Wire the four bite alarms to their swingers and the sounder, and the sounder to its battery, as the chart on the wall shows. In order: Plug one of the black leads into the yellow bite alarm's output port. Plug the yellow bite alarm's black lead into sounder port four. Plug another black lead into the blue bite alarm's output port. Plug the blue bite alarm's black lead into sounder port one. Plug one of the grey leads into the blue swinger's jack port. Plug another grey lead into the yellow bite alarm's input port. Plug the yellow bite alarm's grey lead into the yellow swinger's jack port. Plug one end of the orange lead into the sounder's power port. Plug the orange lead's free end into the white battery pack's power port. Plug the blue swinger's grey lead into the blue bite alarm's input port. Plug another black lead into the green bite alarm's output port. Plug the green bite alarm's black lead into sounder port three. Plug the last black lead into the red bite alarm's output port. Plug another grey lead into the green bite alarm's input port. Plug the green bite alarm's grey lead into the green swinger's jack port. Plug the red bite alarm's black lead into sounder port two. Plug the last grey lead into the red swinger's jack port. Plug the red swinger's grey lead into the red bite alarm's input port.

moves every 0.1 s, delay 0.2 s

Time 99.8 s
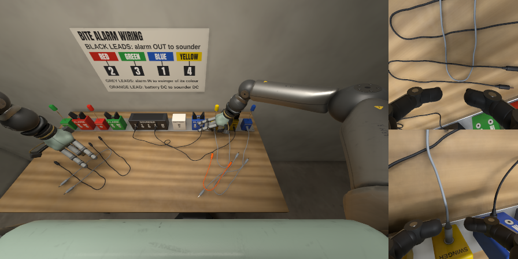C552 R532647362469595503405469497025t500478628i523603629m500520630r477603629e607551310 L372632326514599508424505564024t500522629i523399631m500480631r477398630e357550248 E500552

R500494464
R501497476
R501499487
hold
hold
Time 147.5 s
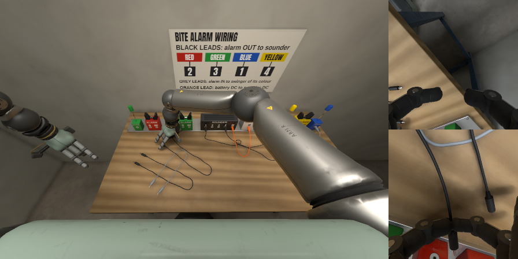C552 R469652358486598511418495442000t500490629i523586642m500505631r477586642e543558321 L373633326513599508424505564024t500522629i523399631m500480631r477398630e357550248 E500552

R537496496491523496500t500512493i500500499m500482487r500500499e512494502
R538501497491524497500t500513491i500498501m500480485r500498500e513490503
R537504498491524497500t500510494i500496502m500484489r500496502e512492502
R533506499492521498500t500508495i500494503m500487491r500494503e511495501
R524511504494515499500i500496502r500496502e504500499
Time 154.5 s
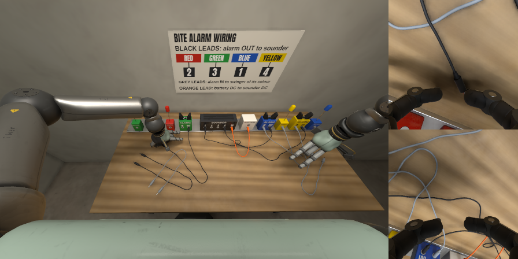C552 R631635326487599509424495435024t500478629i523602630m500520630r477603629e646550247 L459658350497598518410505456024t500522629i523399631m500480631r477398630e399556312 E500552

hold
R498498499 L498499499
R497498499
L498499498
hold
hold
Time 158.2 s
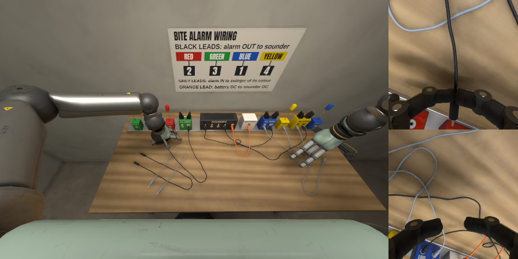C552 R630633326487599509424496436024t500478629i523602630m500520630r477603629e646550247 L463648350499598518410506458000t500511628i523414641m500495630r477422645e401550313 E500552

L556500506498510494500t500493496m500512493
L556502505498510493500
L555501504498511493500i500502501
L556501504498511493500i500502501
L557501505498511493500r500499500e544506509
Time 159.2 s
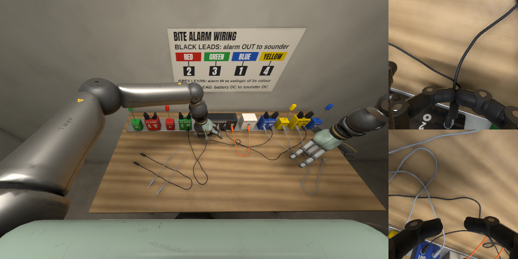C552 R630633326487599509424495436024t500478629i523602630m500520630r477603629e646550247 L525648355525597503404525494000t500511629i523422645m500495631r477422645e445557323 E500552

L520512512499504497500t500492495i500501500m500513491r500501500
L508514513t500492496m500512492
L501514512
L499508507501500500500
L499501501t500492495m500513491
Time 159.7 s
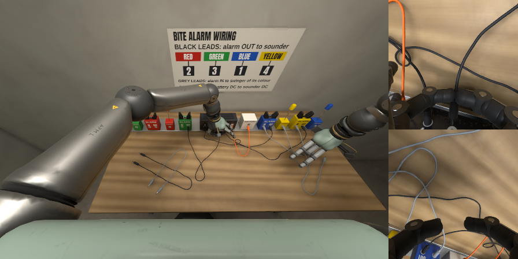C552 R630633326487599509424495436024t500478629i523602630m500520630r477603629e646550247 L539655361531595497405531501000t500511629i523423645m500495631r477423645e461562320 E500552

Lt500490494m500516489
Lt500489493m500518487
L499500499500500500500t500487492m500520485
Lt500486490m500522483
L499497500499500500500t500485489m500524481
L499493503497500500500
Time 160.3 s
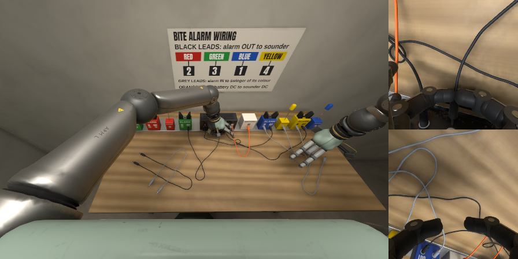C552 R630633326487599509424495436024t500478629i523602630m500520630r477603629e646550247 L540656363531595498405531502000t500511629i523423645m500495631r477422645e461562320 E500552

L499493505496500500500
L499498505t500487492m500520486
L498500505t500491494i500502501m500515490r500503501
L497499505t500492495m500513492r500502501
L497498507501500500500t500491494i500501500m500515490r500501500
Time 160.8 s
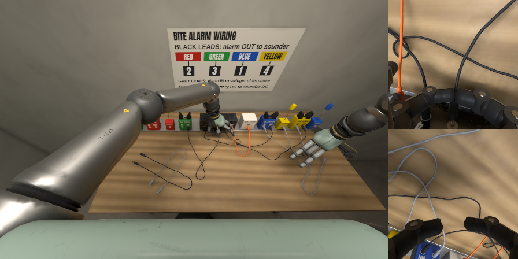C552 R630633326487599509424495436024t500478629i523602630m500520630r477603629e646550247 L540655365531595493405531501000t500511629i523423645m500495631r477422645e467562319 E500552

L497496508t500489493i500499499m500517488r500499500
L496495510503500501500t500487492m500520486
L495496513505499501500t500486490m500522483
L494497514508498500500t500484489i500499500m500524481
L493498512509497500500m500525479
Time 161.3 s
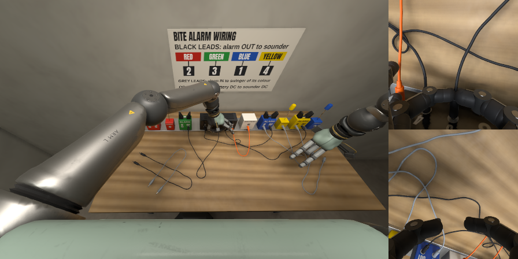C552 R630633327487599509424496436024t500478629i523602630m500520630r477603629e646550248 L539654369530595495405530502000t500511630i523423645m500495632r477423645e469561319 E500552

L493497513508496500500t500484488
Lt500484488
L496497509502499499500
L499498501500501499500
L501499497499502500500
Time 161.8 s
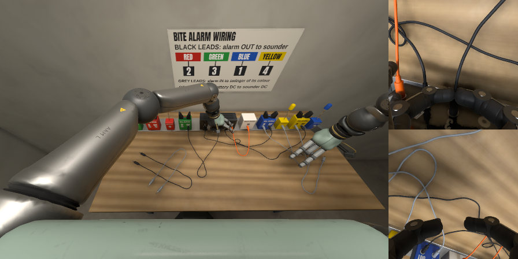C552 R630633327487599509424496436024t500478629i523602630m500520630r477603629e646550249 L539654370530595504405530502000t500511630i523423645m500495632r477423645e462562321 E500552

L501499496
hold
hold
Lt500486491i500501500m500521484r500501500
Lt500489493m500517488
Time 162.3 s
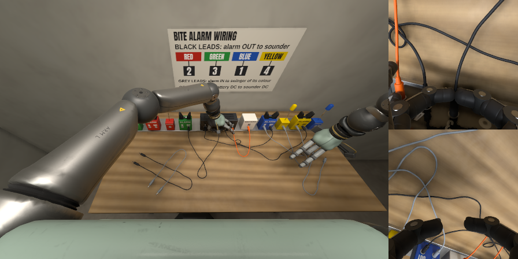C552 R630633326487599509424495436024t500478629i523602630m500520630r477603629e646550247 L540654368530595503405530503000t500511630i523423645m500495632r477423645e463561320 E500552

Lt500489492m500518487
Lt500493494i500493497m500511491r500493497
L500498498t500503498i500486493m500497497r500486493
Lt500509499i500481489m500486499r500481489
Lt500510500i500484489m500484500
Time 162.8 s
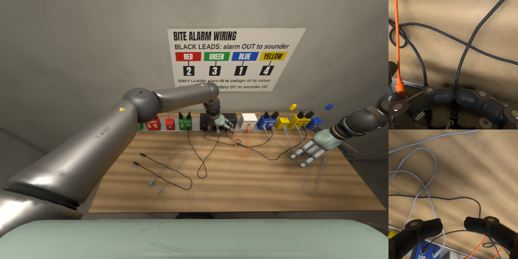C552 R630633326487599509424495436024t500478629i523602630m500520630r477603629e646550247 L540654368531595503405530503000t500512629i523417643m500495631r477417643e463561320 E500552

Lt500510501i500488491m500487501r500487491
Lt500505500i500492494m500495500r500491493
Lt500502500
Li500497498
hold
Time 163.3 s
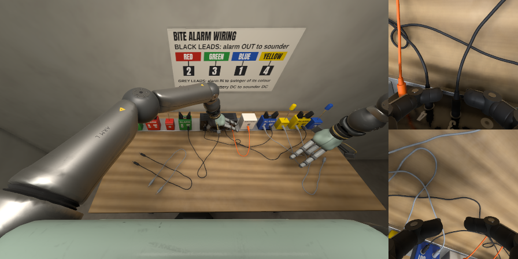C552 R630633326487599509424495436024t500478629i523602630m500520630r477603629e646550247 L540654368531595503405531504024t500522629i523398630m500480631r477398630e463561320 E500552

hold
L499499498
L499497497
L498489492
L494481488500499500500
L478481482501493501500
L461484478501488502500e449490507
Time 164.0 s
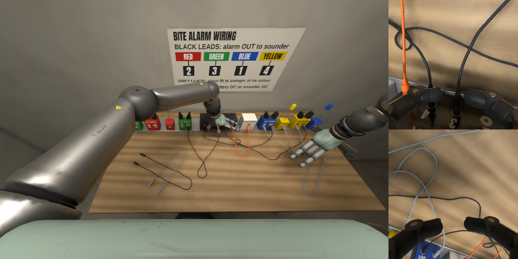C552 R630633326487599509424495436024t500478629i523602630m500520630r477603629e646550247 L539650366531595503405530503024t500522629i523397629m500480630r477397629e458559321 E500552

R498498499500500500500 L449491479501484503500
L445498480501482504500
L444502481501482504500
L444502481500483505500
L445501481500483505500e464496493
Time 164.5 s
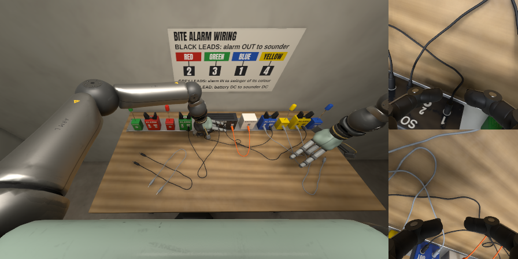C552 R630633326487599509424495436024t500478629i523602630m500520630r477603629e646550247 L513646356522596514407525475024t500522629i523397629m500480630r477397629e429557322 E500552

L443501482500482505500
L442501482499481505500
L443500482499482505500e468490489
Re500497504 L443501482499482505500e470484488
Re500496503 L444501482499482505500e472482487
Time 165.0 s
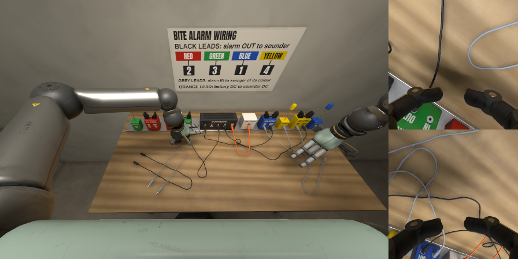C552 R630632326486599509424495436024t500478629i523602630m500520630r477603629e646550247 L482646346508598519419517445024t500522629i523397629m500480630r477397629e408553316 E500552

L443501482498482505500e473484485
L443502482498482504500e472487483
L444501483498482504500e475485483
L445502483498483504500e476490482
L456507486498486504500e479500484
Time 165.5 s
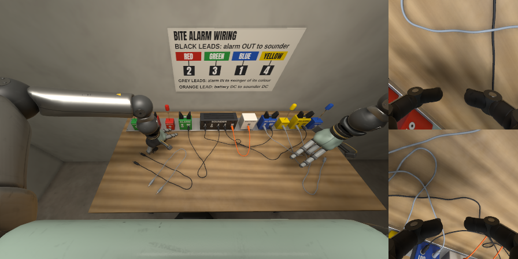C552 R630633326486599509424495436024t500478629i523602630m500520630r477603629e646550248 L451648337493598517441510420024t500522629i523397629m500480630r477397629e392546307 E500552

L468513490498490503500e486507489
L482518494498495502500e496509497
Re500497503 L492518497499498501500
L497511498500499500500
L499503499
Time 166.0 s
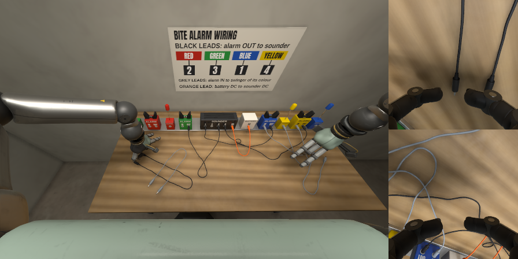C552 R630632326486599509424495436024t500478629i523602630m500520630r477603629e646550248 L436655333487598512455505411024t500522629i523397629m500480630r477397629e385547302 E500552

hold
hold
L498506501t500498500m500502500
L496512502t500498499m500502499
L497514501t500495498i500502502m500508497r500502502
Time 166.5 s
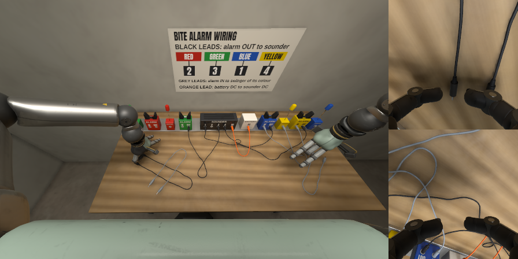C552 R630633326486599509424495436024t500478629i523602630m500520630r477603629e646550248 L435657333487598512455505411024t500522629i523397629m500480630r477397629e385549302 E500552

L498512500t500498500i500501500m500502500r500500499
L498511500501500501500t500497499i500501501m500505499r500501501
L499510499t500501501i500499499m500499502r500499499
L500506499t500497500m500503501
Lt500496500m500503501
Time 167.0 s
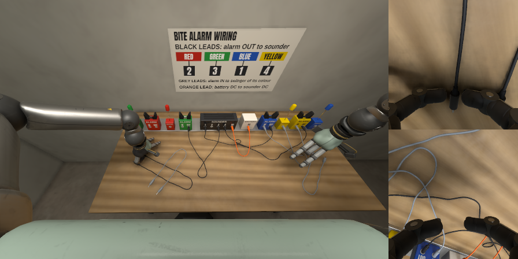C552 R630633326486599509424495436024t500478629i523602630m500520630r477603629e646550248 L435664334486598513455505411015t500518628i523400631m500486629r477400631e386553303 E500552

L499501500t500496501m500505500
Lt500496501m500505500
Lt500497501i500498498m500505500
Lt500497501m500505500
Lt500497501m500505500
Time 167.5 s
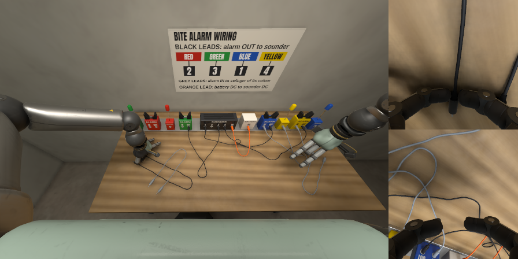C552 R630633326486599509424495436024t500478629i523602630m500520630r477603629e646550248 L434664334486598513455505411005t500514628i523400631m500491630r477399631e386553303 E500552

Lt500497498i500499499m500508495r500499499
Lt500491494i500501501m500516488r500502502
Lt500487490i500505504m500522482r500505504
L499501499t500486491i500507505m500521484r500507506
Li500508506m500520486r500507505
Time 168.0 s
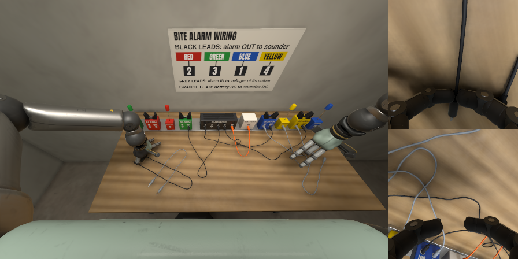C552 R630633326486599509424495436024t500478629i523602630m500520630r477603629e646550248 L435664334486598513455505411000t500512627i523401632m500495628r477402633e386553303 E500552

Li500506505r500507505
Lt500486492i500506505m500521485r500506504
L498499498t500488493m500519487r500506504
L498490498t500490495i500507506m500516490r500503502
L499478499t500492497i500505504m500513493r500501500
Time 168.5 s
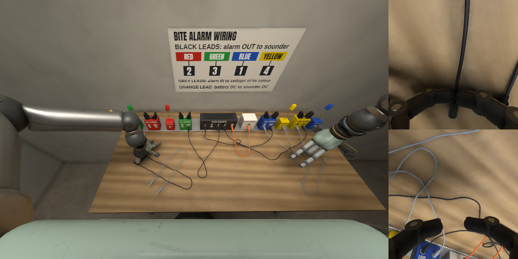C552 R630633326486599509424495436024t500478629i523602630m500520630r477603629e646550248 L435664334487598514455506411000t500511627i523403634m500495630r477412640e386553303 E500552

L500463500499501500500t500495498i500501501m500509495r500498498
L501454501499504499500m500508496
L503464507498513498500m500509494r500501501
L505482514497523497500t500494497m500510494e498488497
L506495518497527496500m500511493r500503501e500493499
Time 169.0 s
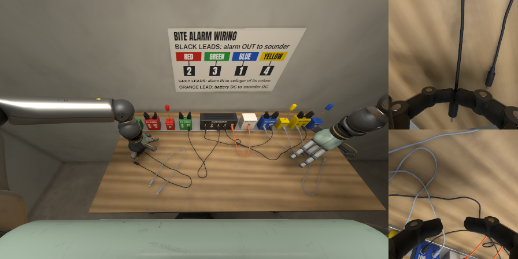C552 R630633326486599509424495436024t500478629i523602630m500520630r477603629e646550248 L435647336489599513447505415000t500512629i523407638m500495631r477412640e382545300 E500552

L507501518496527496500t500493496i500499499r500500499
L507501519496528497500t500492496m500512492r500499499
L507501518496528497500t500492495m500513491
L508501517496528497500t500491495i500497498m500514491
L507501518496528498500
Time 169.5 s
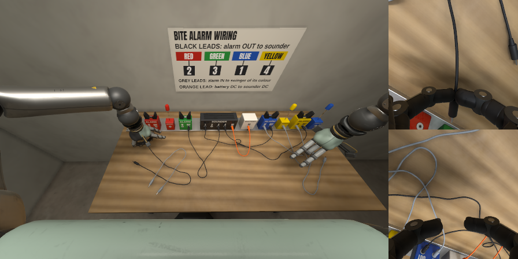C552 R630633326486599509424495436024t500478629i523602630m500520630r477603629e646550247 L440646346501600508412505453000t500511629i523410639m500495631r477413640e385543301 E500552

L507503518496527499500m500515490e522497517
L506505518496524499500t500490494m500516489r500501501
L504509518497518500500
L502514517498511500500t500489493i500501500m500518488r500502501
L501515516499506500500i500502501m500518487r500502501
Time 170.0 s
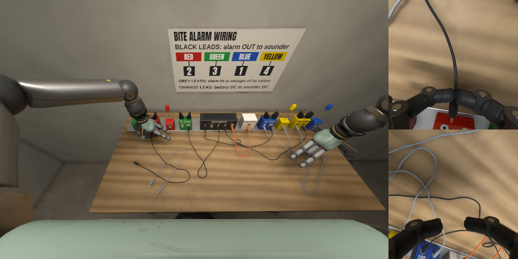C552 R630633326486599509424495436024t500478629i523602630m500520630r477603629e646550247 L444649356505600498400505497000t500511629i523406637m500495631r477413641e395543309 E500552

L499513513t500491494i500503502m500516489r500504502
L499509506t500493496i500507504m500512492r500505503
L499502501r500505503
Li500506504r500504502
Li500506503
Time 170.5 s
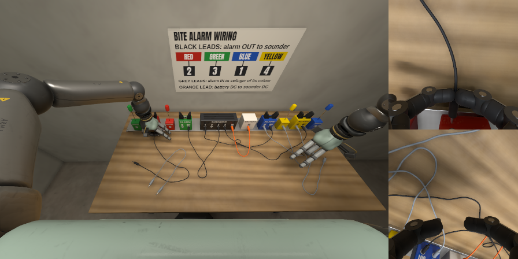C552 R630633326486599509424495436024t500478629i523602630m500520630r477603629e646550247 L444655361505600497400505502000t500511629i523413641m500495631r477418644e400546312 E500552

L499499499
L499496504
L499494508500499500500i500503501r500501500
L499497508
L499501506500499500500
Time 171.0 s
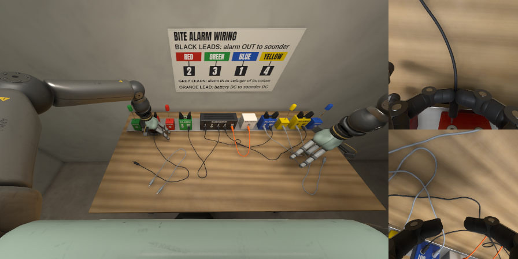C552 R630633326486599509424495436024t500478629i523602630m500520630r477603629e646550247 L444654364505600497400505501000t500511629i523420644m500495631r477421645e401546313 E500552

L498501506
L498499506501500499500i500501501
L500497506501501499500
L500495508502502500500t500491494m500515490
L500495510503502500500t500489493m500517488
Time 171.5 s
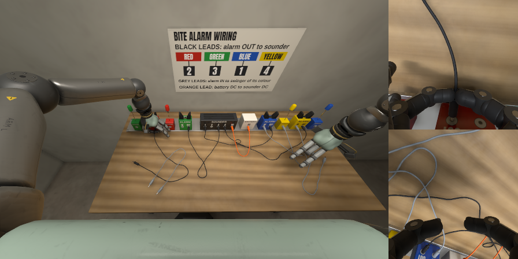C552 R630633326486599509424495436024t500478629i523602630m500520630r477603629e646550248 L444654367506600497400506501000t500511629i523421645m500495631r477422645e403547314 E500552

L500496511504501500500t500488492m500519486
L500496512507500500500t500486491m500521484
L500495513509500499500t500485490m500523482
L500495511507500499500t500484489m500524481
L500495508m500525480
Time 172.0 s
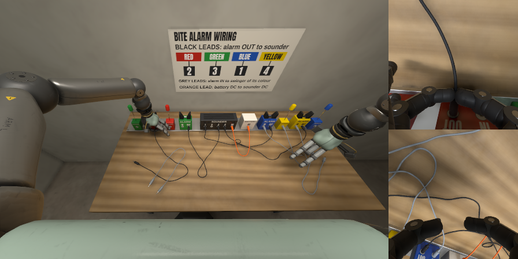C552 R630633327486599509424495436024t500478629i523602630m500520630r477603629e646550249 L444654370505600504400505503000t500511629i523422645m500495631r477422645e402547314 E500552

L500496503501500500500
L501498498499501500500e502496501
L500499496e503496501
hold
hold
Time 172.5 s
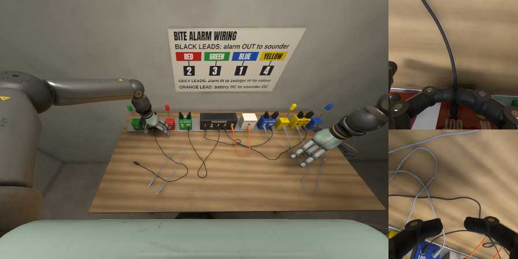C552 R630633326486599508424495436024t500478629i523602630m500520630r477603629e646550247 L444654368505600504400505504000t500511630i523422645m500495632r477422645e401545312 E500552

L500498497
Lt500484488
L500499497499500500500t500489492i500494497m500516486r500494497
Lt500501497i500486492m500499495r500484491
Lt500509499i500479486m500487499r500482489
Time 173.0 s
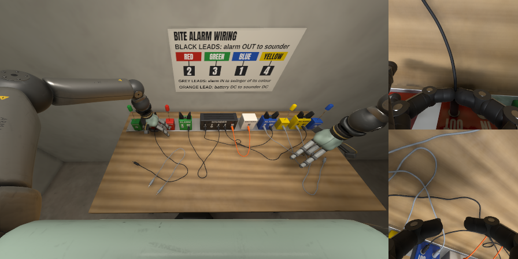C552 R630633326486599509424495436024t500478629i523602630m500520630r477603629e646550247 L445654368505600504400505504000t500511630i523421645m500495632r477421644e401545313 E500552

Lt500511500i500483488m500485500r500483489
Lt500511501i500488490m500486502r500489492
L499499500t500505500m500494500r500493494
Lm500498500
Li500499500
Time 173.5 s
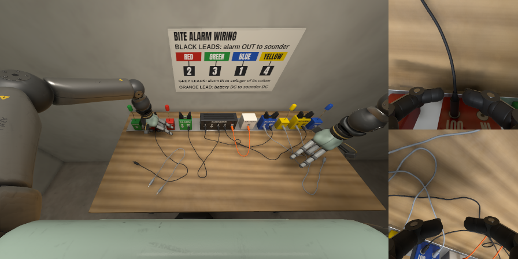C552 R630633326486599509424495436024t500478629i523602630m500520630r477603629e646550248 L445653368505600504400505504024t500522629i523399630m500480631r477399630e401545313 E500552

Li500500501r500498498
Li500499500
Lr500497498
L499498497
L499489492500501500500r500497497
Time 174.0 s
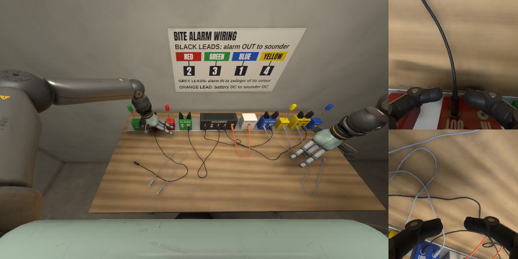C552 R630633326486599509424495436024t500478629i523602630m500520630r477603629e646550247 L445654368505600504400505504024t500522629i523397629m500480631r477400632e401545313 E500552

L500480487501504500500
L501480480501513499500
L503485475500523499500
L504493476500528500500
L505499479501530500500
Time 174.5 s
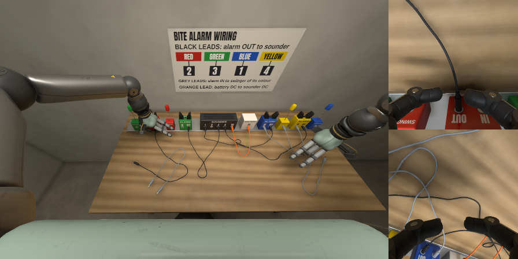C552 R630633326486599509424495436024t500478629i523602630m500520630r477603629e646550247 L446646360507600504403505524024t500522629i523398629m500480631r477398629e395540309 E500552

L504501479501532499500e498492497
L504500479501532499500
L505500479501531499500
L505501478500531499500e497501498
L504500478500531499500e495504497
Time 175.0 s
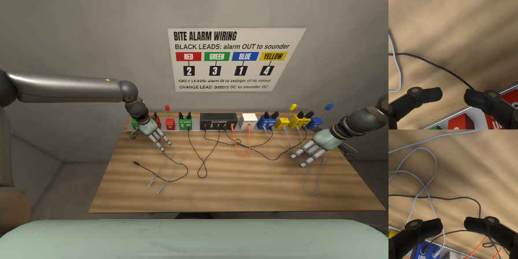C552 R630633326486599509424495436024t500478629i523602630m500520630r477603629e646550247 L449646349509600501432505574024t500522629i523398629m500480631r477398629e393536306 E500552

L504500479500530499500e496504498
L505500479500531499500e500499500
L505500479500531499500e503495501
L505501479500531499500e499502500
L505500480500531499500e498507500
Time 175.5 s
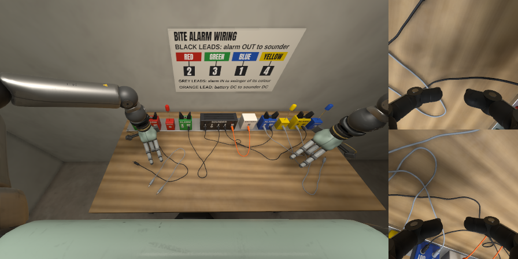C552 R630633326486599509424495436024t500478629i523602630m500520630r477603629e646550248 L452646338510599496485505599024t500522629i523398629m500480631r477398629e391535305 E500552

L504500479500531499500e501503501
L505501479500531499500e505496503
L505501479499531498500
L505500479499531499500
L505500479500531499500
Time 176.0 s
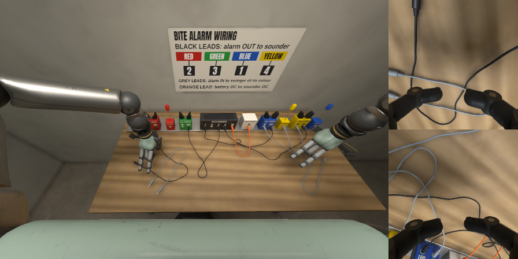C552 R630633326486599509424495436024t500478629i523602630m500520630r477603629e646550248 L455647327508599490543505590024t500522629i523398629m500480631r477398629e392535306 E500552

L505500480499531499500
L505500479499531499500e508505506
L505501478499531499500e507506506
L505501478499531499500e511502507
L505500479499530500500
